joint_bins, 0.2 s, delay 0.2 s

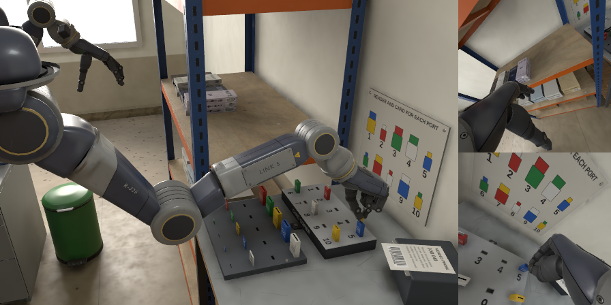R joints 5 46 10 61 -14 -66 10, 683 -329 74, 7 -3 -100, 92 -39 8, 0, tips 15 40 124, 17 51 125, 7 45 63, -10 43 56, -22 42 51. L joints -87 -60 135 130 76 -107 15, 326 354 259, 0 0 -100, -100 0 0, 96, tips 15 12 123, 21 -106 124, 4 -106 125, -13 -107 122, -28 -104 102. Torso joints 635. Base. Camera 66 -790 583, 46 77 -44, 85 -52 -2

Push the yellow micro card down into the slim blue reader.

128 127 128 127 128 130 128 0 128 128 128 128 128 128 128 128 128 128 128 128 128 128 128 128 128 128 128 128 128 128 255 128 128 128 128 128 128 128 128 128 128 128 128 128 128 128 128 128 128 128
